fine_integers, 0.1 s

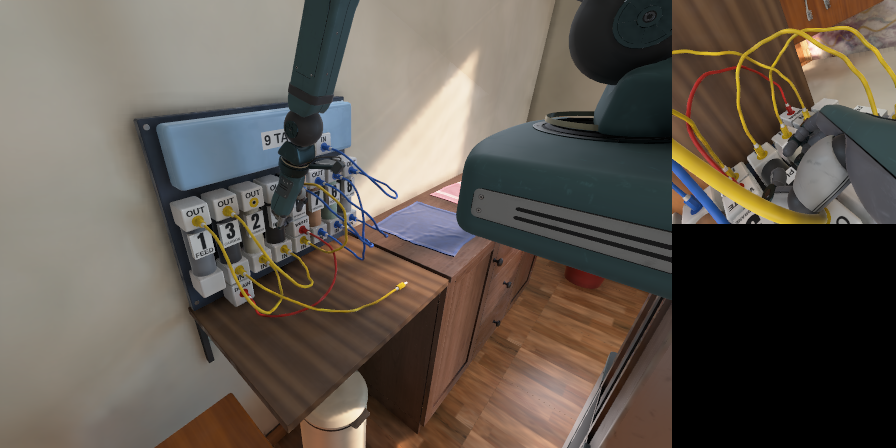R 585 64 228, 45 -53 -72, 3 82 -58, 10, tips 18 30 106, 18 65 108, 7 44 74. Camera 13 476 550, 64 -62 -45, -70 -71 -2
58522,6404,22762,-1510,25560,-8197,1001,1802,2965,10589,1765,6543,10786,658,4388,7382

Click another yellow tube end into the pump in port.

55818,7616,27084,930,26152,-7652,1107,1702,2865,10689,1794,6567,10846,658,4402,7351
